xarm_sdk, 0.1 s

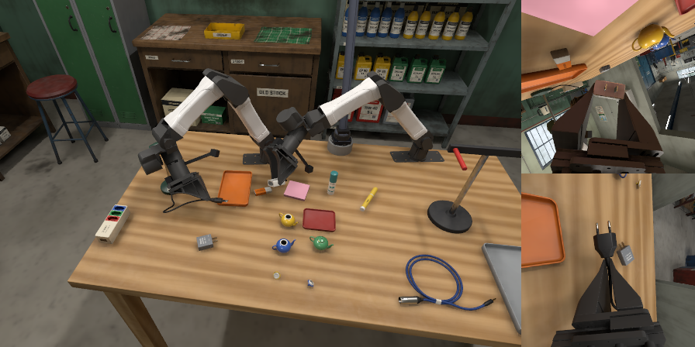R 351 -498 88, 59 42 -69, 76 0 65, 7. L 274 -270 80, 68 -58 -45, 73 45 52, 39. Camera 1047 -322 821, -74 -1 -67, 1 100 -1
right.set_servo_cartesian([351.2, -497.5, 88.1, 136.9, -18.8, 106.8])
right.set_gripper_position(77)
left.set_servo_cartesian([274.2, -270.1, 80.2, 130.4, 46.5, 81.1])
left.set_gripper_position(447)

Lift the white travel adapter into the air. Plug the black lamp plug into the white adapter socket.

right.set_servo_cartesian([336.0, -484.8, 89.8, 133.7, -14.8, 113.7])
right.set_gripper_position(22)
left.set_servo_cartesian([284.9, -286.2, 80.3, 125.7, 42.9, 71.5])
left.set_gripper_position(392)
